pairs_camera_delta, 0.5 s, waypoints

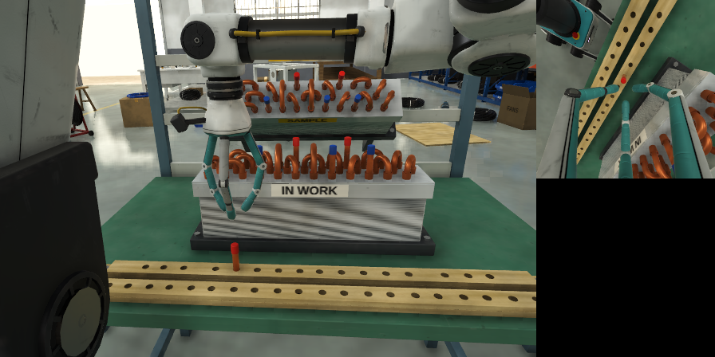R -64 55 640, 3 93 36, 9 -36 93, 30, tips 0 -22 200, 18 11 200, -18 11 199. Base. Camera 405, -3 -93 -36

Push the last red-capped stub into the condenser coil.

position x=-1 y=+78 z=+21 rotation rx=+0.1 ry=-0.1 rz=+0.1 grip=+1 thumb thumb_x=+0 thumb_y=+0 thumb_z=+0 index index_x=+0 index_y=+0 index_z=+0 middle middle_x=+1 middle_y=-1 middle_z=+0
